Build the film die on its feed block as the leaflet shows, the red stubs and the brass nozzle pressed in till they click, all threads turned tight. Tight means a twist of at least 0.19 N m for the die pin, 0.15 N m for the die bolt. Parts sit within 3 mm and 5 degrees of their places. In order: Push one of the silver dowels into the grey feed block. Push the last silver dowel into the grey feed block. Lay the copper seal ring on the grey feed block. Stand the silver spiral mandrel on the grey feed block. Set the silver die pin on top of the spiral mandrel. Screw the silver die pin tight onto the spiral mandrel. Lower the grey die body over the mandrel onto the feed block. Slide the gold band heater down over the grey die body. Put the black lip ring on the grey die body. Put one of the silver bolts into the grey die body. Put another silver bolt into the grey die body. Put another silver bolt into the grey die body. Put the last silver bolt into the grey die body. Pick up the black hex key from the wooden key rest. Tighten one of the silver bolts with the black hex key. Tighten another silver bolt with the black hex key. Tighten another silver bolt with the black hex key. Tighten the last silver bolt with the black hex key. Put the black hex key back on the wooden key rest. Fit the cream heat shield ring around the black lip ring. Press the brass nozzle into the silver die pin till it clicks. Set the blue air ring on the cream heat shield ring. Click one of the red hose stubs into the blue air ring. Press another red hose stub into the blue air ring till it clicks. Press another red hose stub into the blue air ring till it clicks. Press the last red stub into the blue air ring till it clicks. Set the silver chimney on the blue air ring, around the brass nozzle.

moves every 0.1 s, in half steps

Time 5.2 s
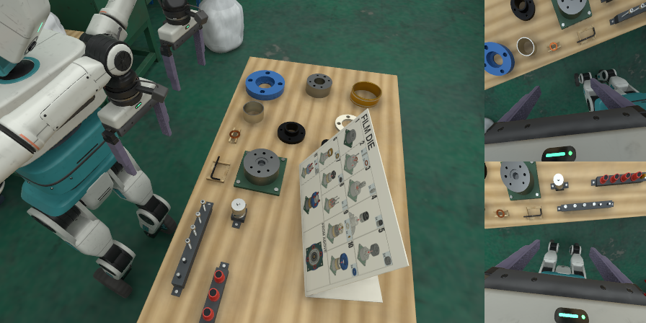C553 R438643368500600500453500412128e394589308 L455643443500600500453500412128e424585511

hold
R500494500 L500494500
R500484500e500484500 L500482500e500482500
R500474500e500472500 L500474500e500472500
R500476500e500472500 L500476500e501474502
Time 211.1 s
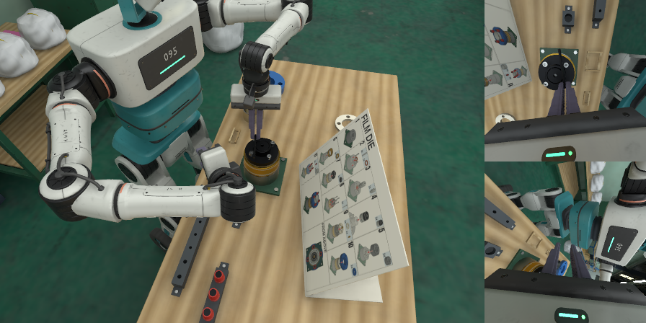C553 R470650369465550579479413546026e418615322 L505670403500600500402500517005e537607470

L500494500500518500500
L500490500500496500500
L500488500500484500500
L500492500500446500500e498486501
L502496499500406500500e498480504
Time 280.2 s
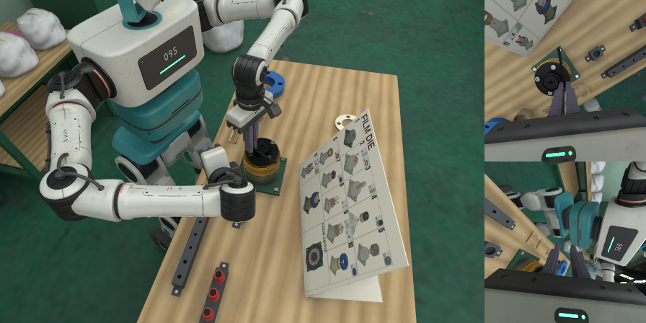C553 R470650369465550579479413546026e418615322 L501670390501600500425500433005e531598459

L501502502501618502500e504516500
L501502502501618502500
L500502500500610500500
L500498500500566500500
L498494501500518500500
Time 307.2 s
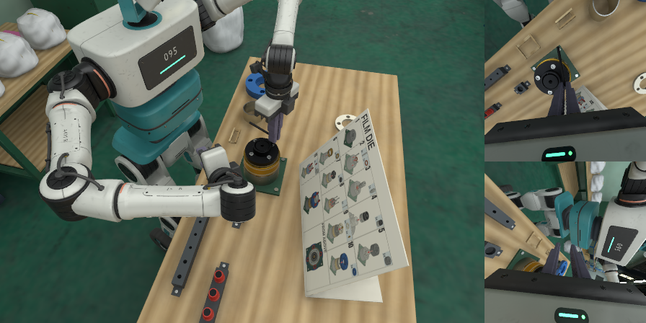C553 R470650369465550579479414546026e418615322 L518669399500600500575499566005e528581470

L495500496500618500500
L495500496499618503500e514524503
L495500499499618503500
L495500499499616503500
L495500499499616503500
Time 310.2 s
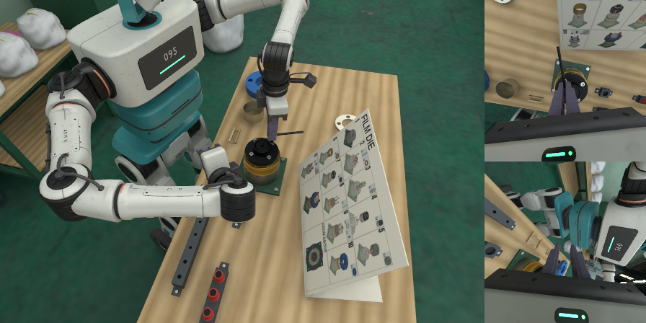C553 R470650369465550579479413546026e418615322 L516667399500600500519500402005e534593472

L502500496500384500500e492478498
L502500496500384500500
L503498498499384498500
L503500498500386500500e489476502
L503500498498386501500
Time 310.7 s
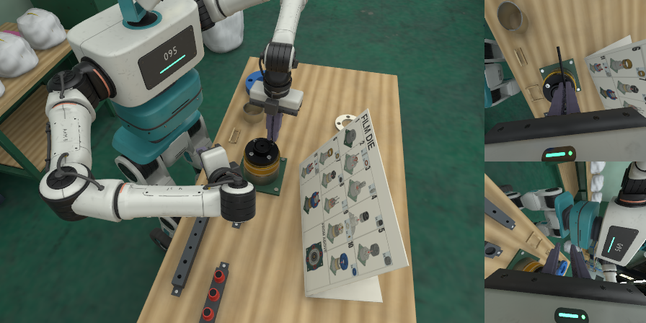C553 R470650369465550579479413546026e418615322 L517667398500600500592500460005e531587471

L504500500500384500500
L503500501500384500500
L504500502500384500500e483472499
L504500502500384500500
L504498502502384499500
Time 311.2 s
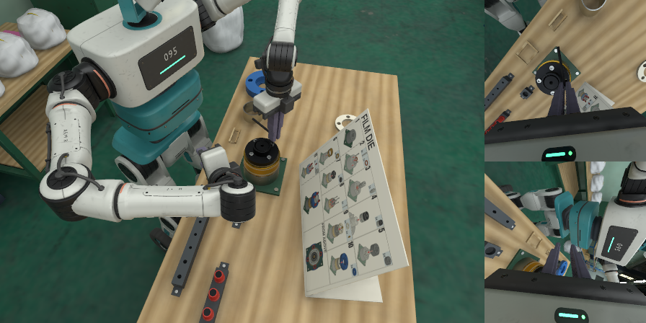C553 R470650369465550579479413546026e418615322 L518667399500600500570500571005e528581471

L502498503502384499500
L500500504500384500500
L500500504500386500500e475466497
L499500505500386500500
L498500504500392500500e481476495
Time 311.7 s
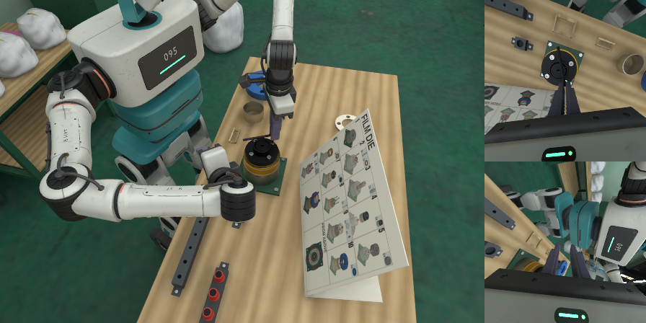C553 R470650369465550579479413546026e418615322 L518667400500600500471500596005e521572470

L499502503500432500500e497496499
L501502502500476500500
L500504500
L500506500
L500510500
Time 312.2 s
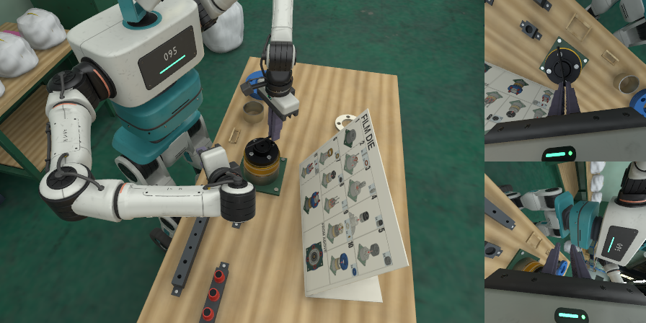C553 R470650369465550579479413546026e418615322 L518668400500600499452501588005e521572470

L500510500
hold
hold
L499502498500548500500
L501502497500598500500
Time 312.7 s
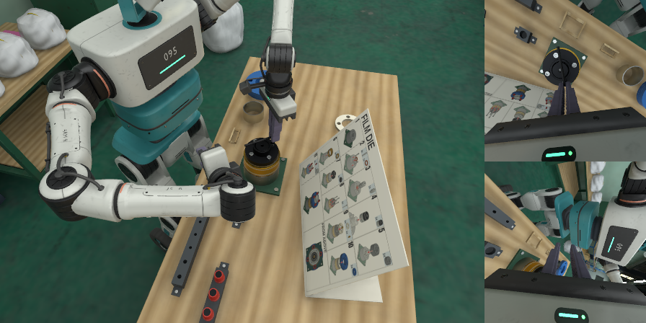C553 R470650369465550579479414546026e418615322 L519669400501600500475500597005e522573470

L500502496501616502500
L500502496501618502500
L497502495500618500500
L497502495498618501500
L495502496499618503500
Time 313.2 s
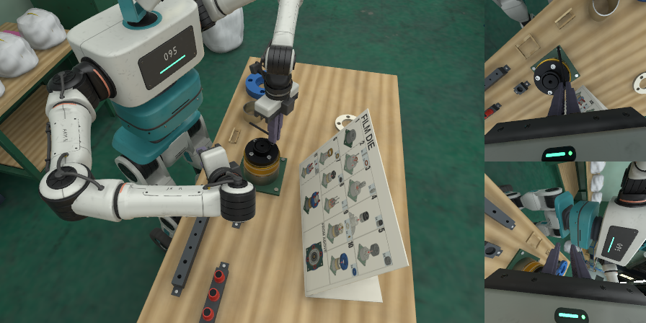C553 R470650369465550579479414546026e418615322 L518669399501600500575499566005e528582470

L495502496499618503500
L495502496499618503500e511522503
L495500499498618501500
L495500499498616501500
L495502499501616502500
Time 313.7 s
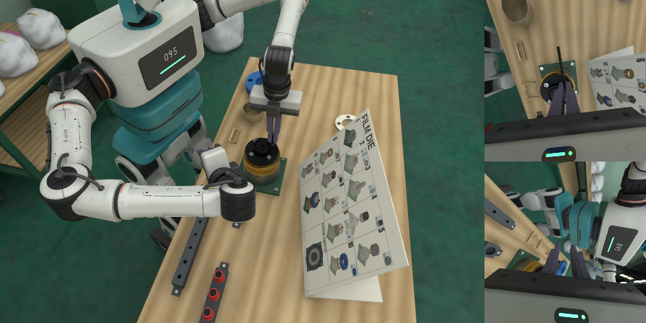C553 R470650369465550579479413546026e418615322 L517669399501600500596499474005e532589471

L495502499501618502500
L494500501498618501500e509518504
L494500501499618503500
L495500503501618502500
L497500502501618502500
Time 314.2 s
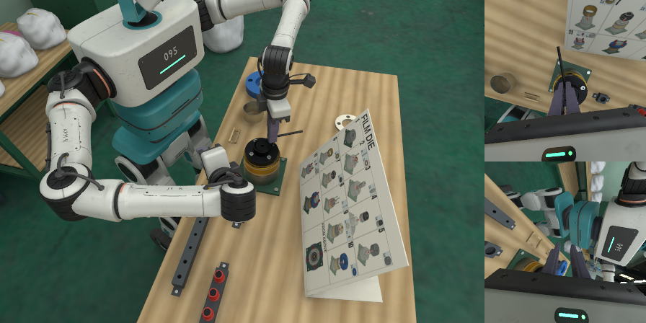C553 R470650369465550579479413546026e418615322 L517669399501600500509500400005e534595471

L498500504499618503500e507514508
L498500504499616503500
L498500504500616500500
L499500503500618500500
L499500503501618502500
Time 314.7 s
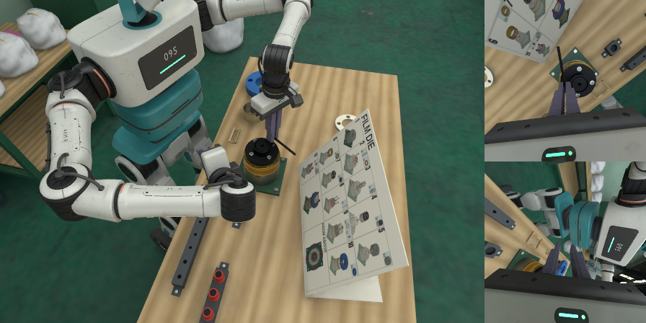C553 R470650369465550579479413546026e418615322 L517670400501600500422500438005e536599473

L501500502501618502500e503512501
L501500502500610500500
L500498500500564500500
L498494501
L498488501500496500500
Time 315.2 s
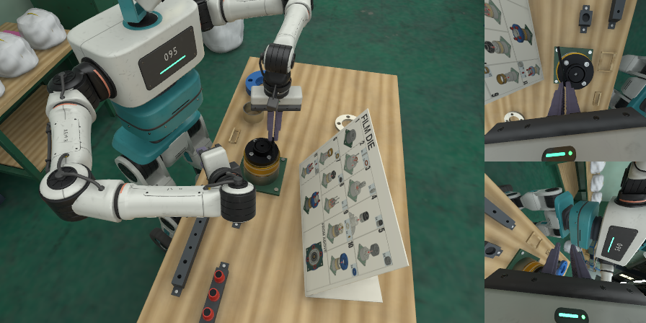C553 R470650369465550579479413546026e418615322 L518669400500600500400500505005e537602473

L497486499500482500500
L496492500501446502500
L497498499500406500500
L499500498500388500500e495480499
L496500498500384500500
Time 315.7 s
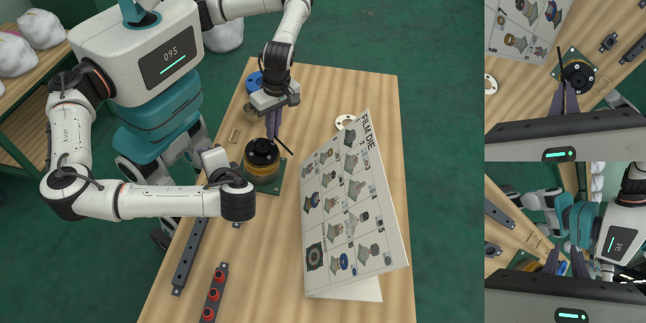C553 R470650369465550579479413546026e418615322 L517667400500600500421500438005e536599473

L497500495500384500500
L498500497500384500500
L500500496498384501500e493480500
L501500497498384501500
L501498495500384500500
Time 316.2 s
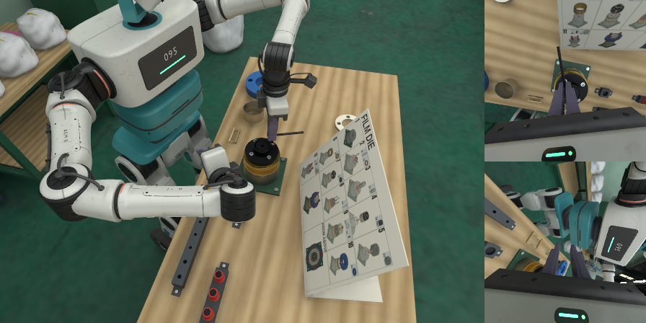C553 R470650369465550579479413546026e418615322 L516667399500600500519500402005e534594472

L501500495500384500500
L502500496500384500500e490474499
L502500499500386500500
L503498498499386498500
L504500500500384500500
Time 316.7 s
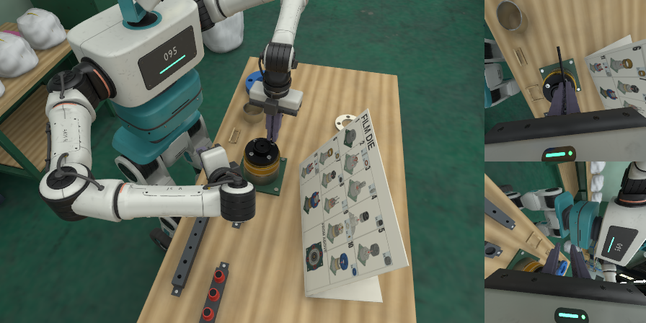C553 R470650369465550579479414546026e418615322 L517667398500600500595500470005e532588471

L504500500500384500500
L504500500500384500500e486474497
L503500501500384500500
L504498502500384500500
L503500505500384500500
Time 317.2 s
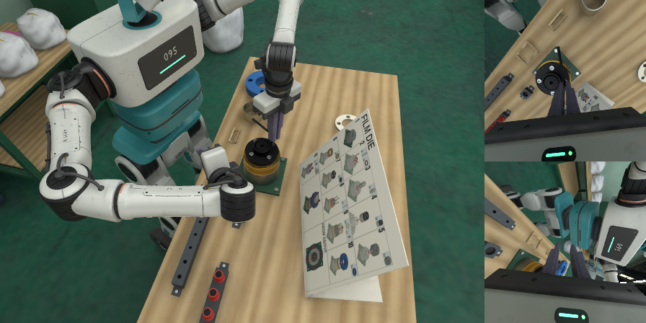C553 R470650369465550579479413546026e418615322 L518667399500600500578500563005e529582471

L502500503500384500500e480470498
L500500504502384499500
L500498504502384499500
L500500504500386500500
L499500503500394500500
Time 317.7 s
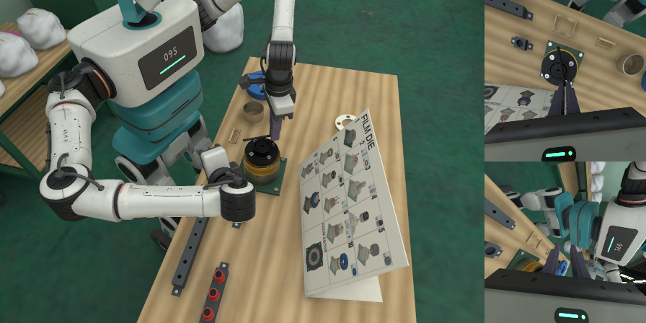C553 R470650369465550579479413546026e418615322 L518667400500600500480500598005e523574470

L499502503500432500500
hold
L500506500
L500508500500500500500
L500510500
